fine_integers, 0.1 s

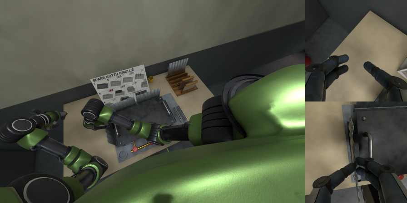R 369 189 195, -1 -13 -99, 1 -99 13, 0, tips 0 -8 144, 12 6 146, -12 6 146. L 482 414 257, 32 30 -90, 57 -82 -7, 30, tips 0 24 145, 12 -23 147, -12 -22 147. Base. Camera 93 -23 845, 44 -19 -88, -39 -92 0
36886,18860,19469,30131,140,-191,0,0,-833,14355,1152,638,14556,-1152,612,14586,48182,41418,25738,-27536,-8344,-5970,2956,0,2388,14542,1151,-2308,14684,-1151,-2247,14670,0,0,0

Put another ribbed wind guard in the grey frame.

36838,18864,18797,30135,142,-188,0,0,1367,13155,1151,-1283,13458,-1152,-1575,13303,48174,41406,25746,-27524,-8338,-5974,2958,0,2342,14585,1152,-2315,14679,-1151,-2249,14628,-1,10,-3
